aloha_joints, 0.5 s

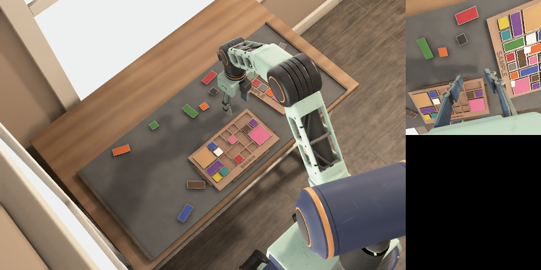R joints 11 35 -2 102 1 44 -17, 512 -112 62, -1 0 -100, 5 -100 0, 62. Torso joints 323. Base. Camera -90 438 1547, 36 -24 -90, -66 -75 -7
[0.199, 0.611, -0.036, 1.777, 0.026, 0.767, -0.300, 0.45, 0.323, 0.000, 0.000, 0.000]

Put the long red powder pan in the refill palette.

[0.195, 0.866, -0.018, 1.288, 0.016, 0.984, -0.325, 0.45, 0.323, 0.000, 0.000, 0.000]
